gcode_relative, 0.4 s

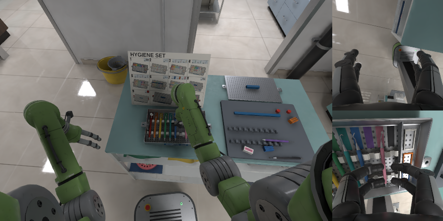R 470 -153 912, -4 -17 -98, -17 -97 18, 13, tips 18 -14 131, 18 14 130, -18 15 131, -18 -14 131. L 381 335 987, 0 0 -100, 0 -100 0, 126, tips 18 74 147, 18 -74 147, -18 -74 147, -18 74 147. Base. Head -6 57. Camera 102 -6 1641, 54 -5 -84, -10 -100 0

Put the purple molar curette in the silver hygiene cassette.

T1 G91 G1 X2.1 Y-51.5 Z20.4 A0.7 B1.0 C-27.6 S12.4
